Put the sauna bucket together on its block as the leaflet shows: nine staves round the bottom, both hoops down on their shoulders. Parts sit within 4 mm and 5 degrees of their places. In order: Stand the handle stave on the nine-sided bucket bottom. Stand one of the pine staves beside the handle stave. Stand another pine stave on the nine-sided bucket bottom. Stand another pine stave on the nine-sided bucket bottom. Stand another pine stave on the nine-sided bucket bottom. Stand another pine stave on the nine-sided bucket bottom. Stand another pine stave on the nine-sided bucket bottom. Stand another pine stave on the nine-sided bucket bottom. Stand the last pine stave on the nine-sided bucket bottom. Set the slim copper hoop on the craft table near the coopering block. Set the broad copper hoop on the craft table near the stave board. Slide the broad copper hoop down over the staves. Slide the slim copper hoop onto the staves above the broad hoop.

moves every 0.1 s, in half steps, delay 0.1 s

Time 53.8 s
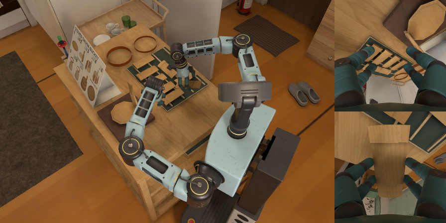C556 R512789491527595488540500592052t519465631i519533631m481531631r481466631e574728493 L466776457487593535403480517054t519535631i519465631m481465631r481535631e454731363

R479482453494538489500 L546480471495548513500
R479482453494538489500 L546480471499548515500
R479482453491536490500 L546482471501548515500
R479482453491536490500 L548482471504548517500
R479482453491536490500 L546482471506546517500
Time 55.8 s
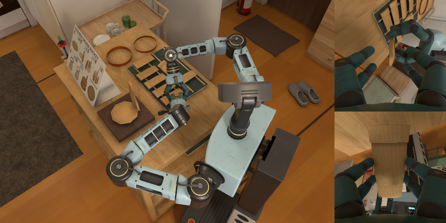C556 R497777457513579441598500521052t519465631i519533631m481531631r481466631e566727492 L498764439501567574485427567054t519535631i519465631m481465631r481535631e445729343

hold
L501500496
hold
L501500498t500495500i500505500m500505500r500495500
L500508511499500497500
L501516526t500495500i500505500m500505500r500495500
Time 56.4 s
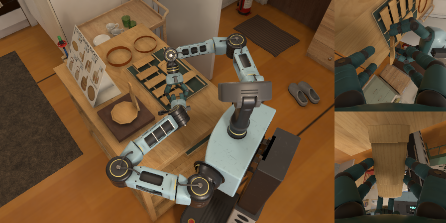C556 R497777457513579440598499520052t519465631i519533631m481531631r481466631e566727492 L498764439502567574487427567050t519533631i519467631m481467631r481533631e445729342

L502524535499498497500t500495500i500505500m500505500r500495500
L503528536t500495500i500505500m500505500r500495500
L503524527t500495500i500505500m500505500r500495500
L502518516500500500500t500495500i500505500m500505500r500495500
Lt500495500i500505500m500505500r500495500
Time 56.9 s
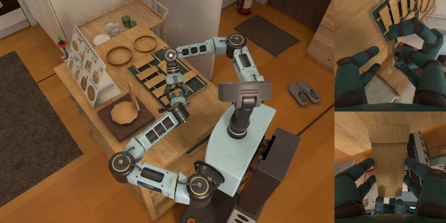C556 R497777457513579440598499520052t519465631i519533631m481531631r481466631e566727492 L498769446502568573485428567036t519525631i519474631m481474631r481526631e447732347

Lt500496500i500505500m500505500r500495500
L501500498t500496500i500505500m500505500r500495500
Lt500496500i500505500m500505500r500495500
Lt500496500i500505500m500505500r500495500
Lt500496500i500505500m500505500r500495500
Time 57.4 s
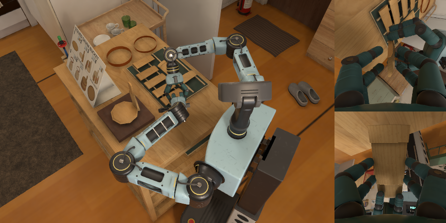C556 R497777457513579440598499520052t519465631i519533631m481531631r481466631e566727492 L498770446503568573485428567022t519519631i519481631m481481631r481519631e447732348

Lt500496500i500505500m500505500r500495500
Lt500496500i500505500m500505500r500495500
Lt500496500i500505500m500505500r500495500
Lt500496500i500505500m500505500r500495500
Lt500496500i500505500m500505500r500495500
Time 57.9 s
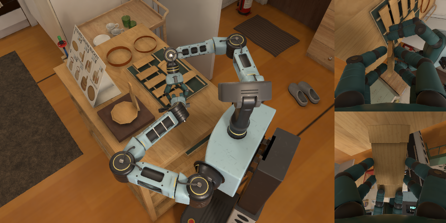C556 R497777457513579440598499520052t519465631i519533631m481531631r481466631e566727492 L498770446503568573485428567009t519513631i519487631m481488631r481513631e447732348

Lt500501500i500503500m500501500r500499500
Lt500495498i500509496m500509496r500491496
Lt500489495i500517491m500518491r500482491
Lt500484492i500523487m500524487r500475486
hold
Rt500504499i500495499m500496499r500504499 Lm500522488
R501498496t500501500i500498500m500499500r500501500 L501496496
R501494496t500499500i500501500m500501500r500499500 L501492496t500486494
R501492496t500497500i500503500m500503500r500497500 L501490496
R500488500t500495500i500505500m500505500r500495500 L501488496
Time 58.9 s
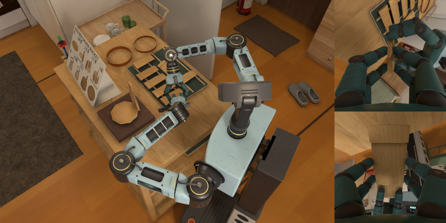C556 R497777457513579440598499520055t519464631i519534631m481533631r481465631e566727492 L498769447503568573485428567004t519511630i519490631m481490631r481510631e447732348

R498478510t500492500i500509500m500510500r500493500 L500490496
R497466525502500501500t500496500i500507500 L500490496
R499466547504506501500i500504500m500506500 L493486484e497484486
R501474569508514501500m500502500 L486482471498496499500e490482470
R511498588515524501500 L464478450493492497500
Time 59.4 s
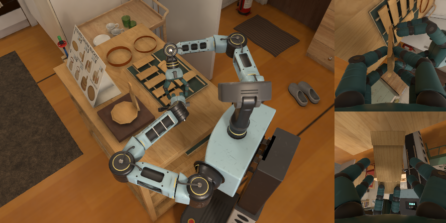C556 R496772462511580441598500518068t519457631i519542631m481542631r481458631e566726492 L498767446502568573485428567004t519511630i519490631m481490631r481510631e447731348

R517522599521534502500 L443476431486486497500
R523540606525540501500 L424476415481482495500
R527548609528544500500 L412476406477480493500
R528550610529544498500e545504500 L405476401475478492500
R528550610529544496500 L402476398475478492500
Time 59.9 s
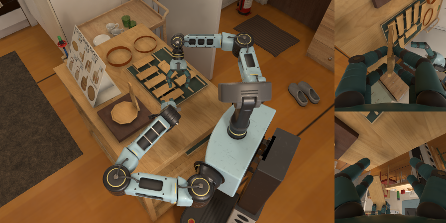C556 R499777483498587451600500494068t519458631i519542631m481542631r481458631e574727493 L485763431498575566476435572004t519511630i519490631m481490631r481510631e444727334

R528552610530544494500 L400476397475478492500e505482393
R528552610528546494500 L400476397476478491500
R526552611529546492500 L400476397476478491500
R526552611527546491500 L402474398476476489500
R527554609528546489500 L400474399476476489500
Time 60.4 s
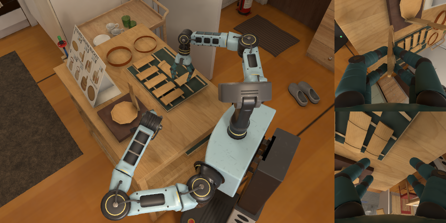C556 R504788505489595470593500464068t519458631i519542631m481542631r481458631e581728493 L466758411494584553461449577004t519511630i519490631m481490631r481510631e445725312

R525554608527546487500 L400476399476476489500
R523560601525546484500 L400476399477478487500
R521566590525544484500 L400476397477478487500
R517576573524544483500 L400476397478478485500
R513582554524542483500 L400476397478478485500
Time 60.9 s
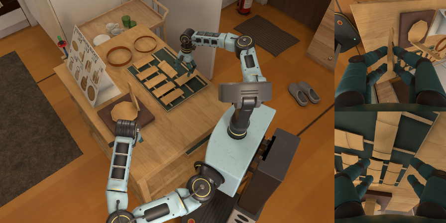C556 R508800526492599489578499437068t519458631i519542631m481542631r481458631e578731493 L446754391494592539445464576004t519511630i519490631m481490631r481510631e450725297

R509578533519536484500 L400476397478476485500e515494472
R504564517515528489500 L400476397478476485500e512490479
R500542504509518493500 L400476397479476483500
R500522500 L400474397481478484500
L405474401482478485500
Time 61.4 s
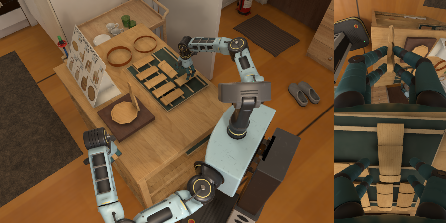C556 R509813532499600500563500423068t519458631i519542631m481542631r481458631e572734493 L427749371500597526431481570004t519511630i519490631m481490631r481510631e453725291

L413476409482480485500
L430482426485484488500
L448488446488488491500
L470492467493492495500
hold
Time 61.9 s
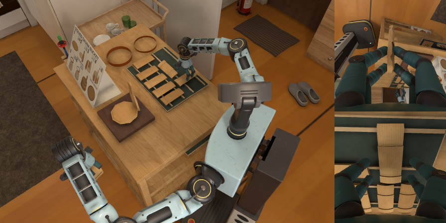C556 R509813533500600500563500422068t519458631i519542631m481542631r481458631e571734493 L412745356507598518422494563004t519511630i519490631m481490631r481510631e453724292

hold
hold
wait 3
L502500501
R503500499 L504502501
hold
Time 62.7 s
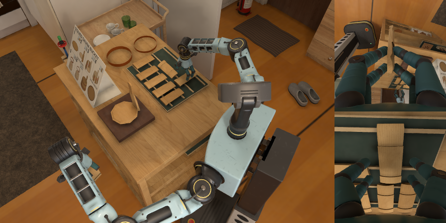C556 R509813533500600500563501422068t519458631i519542631m481542631r481458631e571734493 L411745355507598517421495562004t519511630i519490631m481490631r481510631e452723293

hold
hold
hold
R503512499
R503526497
R503538497
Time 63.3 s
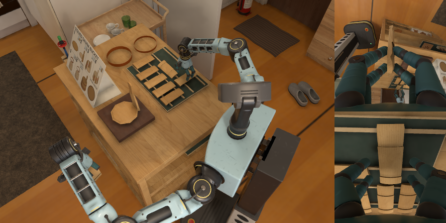C556 R509814533500600500563501422068t519458631i519542631m481542631r481458631e571735493 L411746355507598517421495562004t519511630i519490631m481490631r481510631e452723293

R503544497
R503542499
R503536497
R503524499
hold
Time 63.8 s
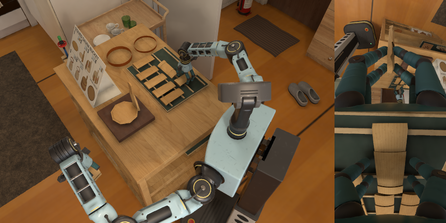C556 R509823533500600500563500422068t519458631i519542631m481542631r481458631e569738493 L411746355507598517421495562004t519511630i519490631m481490631r481510631e452723293

hold
hold
Rt500506500i500494500m500495500r500506500
Rt500512500i500488500m500488500r500512500
Rt500512500r500512500
Rt500502500i500497500m500496500r500503500
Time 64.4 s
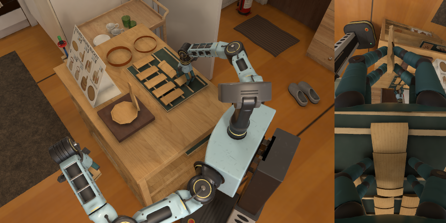C556 R509823532500600500563500422059t519463631i519537631m481540631r481462631e568739493 L411746355507598517421495562004t519511630i519490631m481490631r481510631e452723293

Rt500503499i500493499m500494499r500506499
hold
Rt500505499i500492498m500493499r500507499
Rt500504500i500492499
hold
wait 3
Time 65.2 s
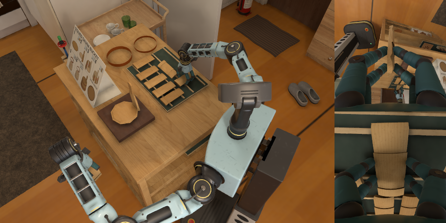C556 R509823532500600500563500422052t519467631i519534631m481535631r481466631e568739493 L411746355507598517421495562004t519511630i519490631m481490631r481510631e452723293

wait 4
R503482499e500484500
R501464496e506480502
R498442489503508497500e509466504
R495430474505518493500e510466502
R489426461509530488500
R483428449508538484500
